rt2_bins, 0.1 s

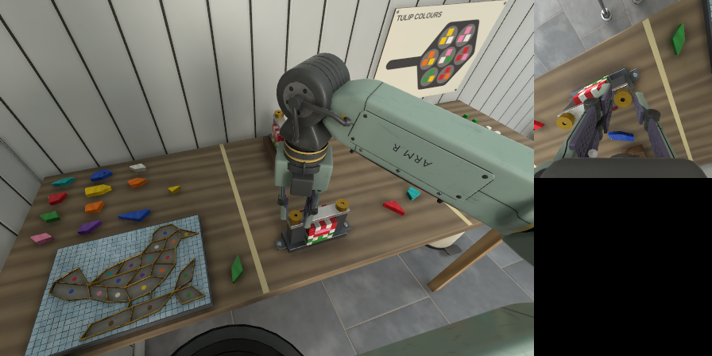R 488 -164 107, 0 0 -100, 43 90 0, 32. Base. Camera 233 -24 486, 67 -21 -71, -30 -95 0

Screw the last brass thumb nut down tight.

0 128 128 128 128 130 171 187 128 128 128
